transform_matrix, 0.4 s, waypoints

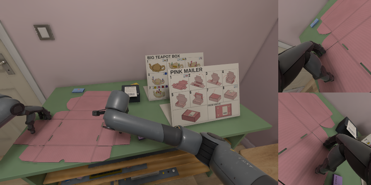R 536 83 824, -13 -5 -99, 98 12 -13, 80, tips 17 -2 124, 28 95 125, 6 95 124, -17 96 121. L 546 493 823, -12 4 -99, -99 4 12, 80, tips 17 2 123, 28 -95 124, 6 -95 125, -17 -95 121. Base. Camera 138 -3 1291, 82 -2 -57, -3 -100 0
right matrix: -0.120 0.985 -0.125 0.536 0.992 0.115 -0.047 0.083 -0.032 -0.130 -0.991 0.824; gripper: 0.080; thumb: 0.017 -0.002 0.124; index: 0.028 0.095 0.125; middle: 0.006 0.095 0.124; ring: -0.017 0.096 0.121
left matrix: -0.041 -0.992 -0.123 0.546 -0.998 0.036 0.044 0.493 -0.040 0.125 -0.991 0.823; gripper: 0.080; thumb: 0.017 0.002 0.123; index: 0.028 -0.095 0.124; middle: 0.006 -0.095 0.125; ring: -0.017 -0.095 0.121
base: 0.000 0.000 0.000

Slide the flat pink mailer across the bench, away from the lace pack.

right matrix: -0.184 0.975 -0.126 0.507 0.982 0.177 -0.062 0.082 -0.038 -0.135 -0.990 0.822; thumb: 0.017 -0.001 0.124; index: 0.028 0.094 0.125; middle: 0.006 0.094 0.125; ring: -0.017 0.095 0.121
left matrix: -0.038 -0.991 -0.131 0.492 -0.998 0.032 0.048 0.489 -0.043 0.133 -0.990 0.824; thumb: 0.017 0.001 0.124
base: 0.000 0.000 -0.001
